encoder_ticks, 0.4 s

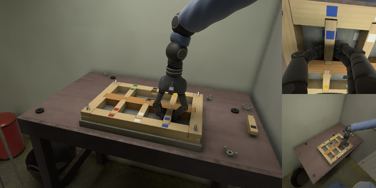R joints 82 71 -113 111 -62 -13 39, 553 -505 64, -2 1 -100, 2 100 1, 20, tips 0 -22 175, 15 21 177, -15 21 177. Torso joints 911. Base. Camera -142 -558 499, 87 22 -45, 26 -97 3
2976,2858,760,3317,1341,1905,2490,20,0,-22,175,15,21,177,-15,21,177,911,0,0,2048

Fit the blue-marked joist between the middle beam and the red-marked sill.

2976,2858,761,3318,1339,1905,2490,25,0,-25,176,15,24,178,-15,24,177,910,0,0,2048
